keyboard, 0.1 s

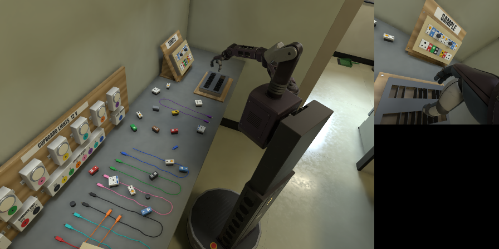R 285 843 1448, 0 100 0, -62 0 79, 56, tips 13 5 104, 20 73 105, 5 74 105, -8 34 56, -18 33 50. Base. Camera 1026, 7 70 71, 99 -10 0

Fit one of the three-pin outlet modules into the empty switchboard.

> a9 f8 s20 e3
